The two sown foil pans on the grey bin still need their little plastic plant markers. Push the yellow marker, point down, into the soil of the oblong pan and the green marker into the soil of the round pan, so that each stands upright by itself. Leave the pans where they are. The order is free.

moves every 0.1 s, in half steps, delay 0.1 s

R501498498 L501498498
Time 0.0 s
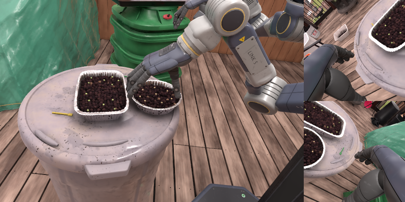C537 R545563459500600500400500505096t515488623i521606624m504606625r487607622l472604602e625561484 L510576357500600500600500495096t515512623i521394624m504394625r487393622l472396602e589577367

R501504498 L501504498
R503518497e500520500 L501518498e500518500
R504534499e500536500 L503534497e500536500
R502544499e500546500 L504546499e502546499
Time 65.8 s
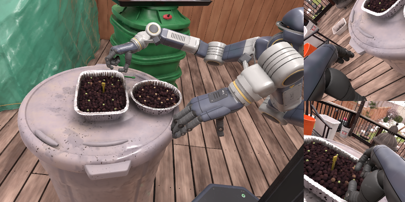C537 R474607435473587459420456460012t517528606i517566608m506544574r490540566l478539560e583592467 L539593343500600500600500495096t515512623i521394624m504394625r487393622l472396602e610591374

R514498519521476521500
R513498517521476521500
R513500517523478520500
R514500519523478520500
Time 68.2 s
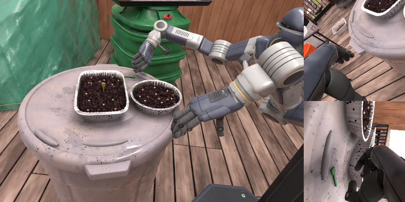C537 R489618462427566485521500402012t517528606i517566608m506544574r490540566l478539560e589591472 L539593343500600500600500495096t515512623i521394624m504394625r487393622l472396602e610591374

hold
hold
hold
hold
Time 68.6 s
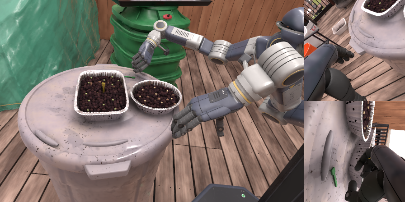C537 R489618462427567485521500402012t517528606i517566608m506544574r490540566l478539560e589591472 L539593343500600500600500495096t515512623i521394624m504394625r487393622l472396602e610591374

hold
hold
hold
hold
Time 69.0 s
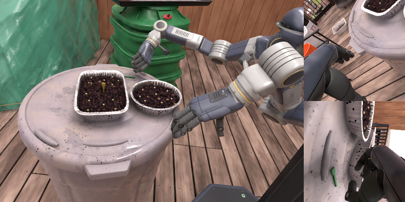C537 R489618462427567485521500402012t517528606i517566608m506544574r490540566l478539560e589591472 L539593343500600500600500495096t515512623i521394624m504394625r487393622l472396602e610591374

hold
hold
hold
hold
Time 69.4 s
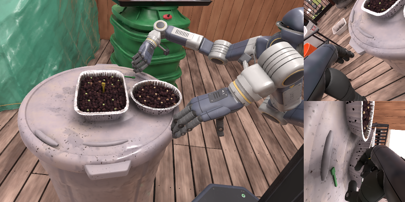C537 R489618462427567485521500402012t517528606i517566608m506544574r490540566l478539560e589591472 L539593343500600500600500495096t515512623i521394624m504394625r487393622l472396602e610591374

hold
hold
hold
hold
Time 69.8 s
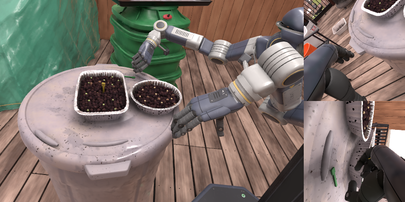C537 R489618462427567485521500402012t517528606i517566608m506544574r490540566l478539560e589591472 L539593343500600500600500495096t515512623i521394624m504394625r487393622l472396602e610591374

hold
hold
hold
hold
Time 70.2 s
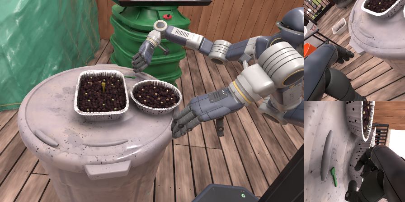C537 R489618462427567485521500402012t517528606i517566608m506544574r490540566l478539560e589591472 L539593343500600500600500495096t515512623i521394624m504394625r487393622l472396602e610591374

hold
hold
hold
hold
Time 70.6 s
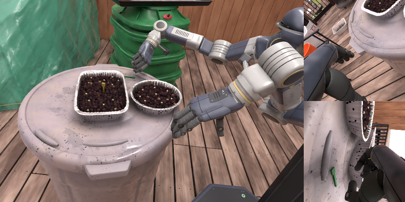C537 R489618462427567485521500402012t517528606i517566608m506544574r490540566l478539560e589591472 L539593343500600500600500495096t515512623i521394624m504394625r487393622l472396602e610591374

hold
hold
hold
hold
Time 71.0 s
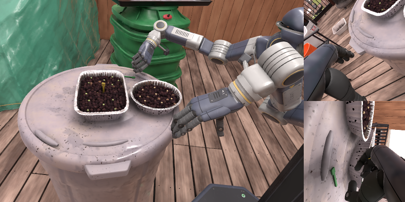C537 R489618462427567485521500402012t517528606i517566608m506544574r490540566l478539560e589591472 L539593343500600500600500495096t515512623i521394624m504394625r487393622l472396602e610591374

hold
hold
hold
hold
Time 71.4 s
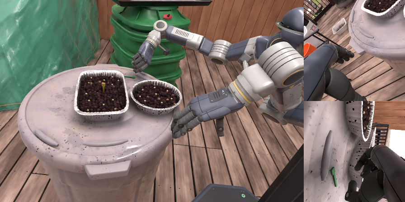C537 R489618462427567485521500402012t517528606i517566608m506544574r490540566l478539560e589591472 L539593343500600500600500495096t515512623i521394624m504394625r487393622l472396602e610591374

hold
hold
hold
hold
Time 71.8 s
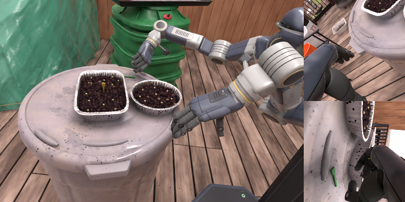C537 R489618462427567485521500402012t517528606i517566608m506544574r490540566l478539560e589591472 L539593343500600500600500495096t515512623i521394624m504394625r487393622l472396602e610591374

hold
hold
hold
hold
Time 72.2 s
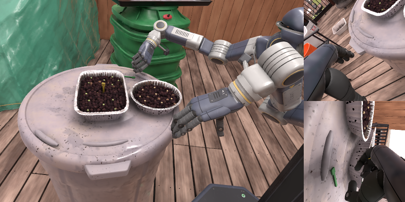C537 R489618462427567485521500402012t517528606i517566608m506544574r490540566l478539560e589591472 L539593343500600500600500495096t515512623i521394624m504394625r487393622l472396602e610591374

hold
hold
hold
hold
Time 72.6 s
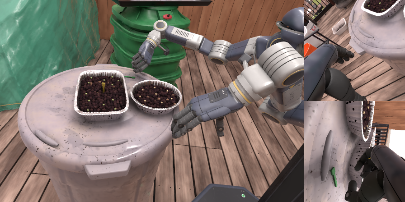C537 R489618462427567485521500402012t517528606i517566608m506544574r490540566l478539560e589591472 L539593343500600500600500495096t515512623i521394624m504394625r487393622l472396602e610591374

hold
hold
hold
hold
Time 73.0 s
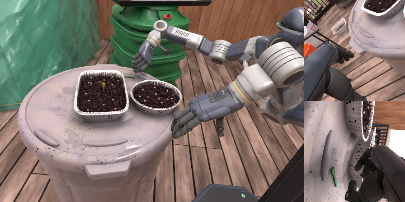C537 R489618462427567485521500402012t517528606i517566608m506544574r490540566l478539560e589591472 L539593343500600500600500495096t515512623i521394624m504394625r487393622l472396602e610591374

hold
hold
hold
hold
